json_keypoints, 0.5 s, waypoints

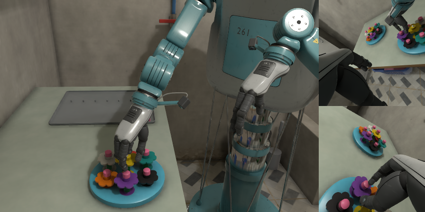R 589 -50 876, 1 0 -100, 100 7 1, 16, tips 15 26 124, 15 71 127, 6 43 74. L 388 132 990, 0 0 -100, -100 0 0, 96, tips 15 12 123, 21 -106 124, 4 -106 125. Base. Camera 931 357 1290, -65 -61 -44, -69 72 2
{"right": {"points": [588.4, -49.7, 995.7, 571.3, -50.9, 875.5, 607.3, -48.3, 875.8], "thumb": [14.7, 25.9, 124.1], "index": [14.9, 70.6, 126.6], "middle": [6.4, 43.3, 73.9]}, "left": {"points": [388.7, 131.7, 1110.0, 330.5, 131.7, 990.1, 446.5, 131.9, 989.9], "thumb": [15.2, 12.0, 123.1], "index": [21.2, -105.7, 124.2], "middle": [4.1, -106.2, 125.3]}, "base": [0.0, 0.0, 0.000]}

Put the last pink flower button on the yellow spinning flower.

{"right": {"points": [577.2, -59.1, 1007.9, 560.2, -60.2, 887.9, 595.2, -58.0, 888.0], "thumb": [15.0, 26.4, 124.2], "index": [15.0, 68.1, 125.6], "middle": [6.3, 43.5, 73.6]}, "left": {"points": [388.2, 131.7, 1110.5, 330.0, 131.7, 990.5, 446.0, 131.8, 990.4]}, "base": [0.0, -0.1, 0.000]}
